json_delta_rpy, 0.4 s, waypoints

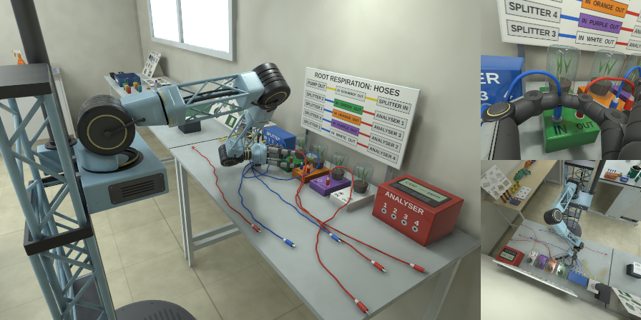R 825 182 81, 96 -28 -3, -28 -96 7, 0, tips 0 -14 159, 30 115 165, 0 8 161, -30 114 166. Base. Camera -23 -839 659, 46 78 -43, 86 -51 0

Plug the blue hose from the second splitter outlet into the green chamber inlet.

{"arm": {"position": {"x": -0.3, "y": -0.9, "z": -5.4}, "rotation": {"roll": -0.1, "pitch": 0.1, "yaw": 0.0}, "thumb": {"thumb_x": 0.0, "thumb_y": 7.5, "thumb_z": -3.8}, "index": {"index_x": 0.0, "index_y": -1.4, "index_z": 1.4}, "middle": {"middle_x": 0.0, "middle_y": -11.4, "middle_z": -6.4}, "ring": {"ring_x": 0.0, "ring_y": -5.3, "ring_z": 2.9}}}
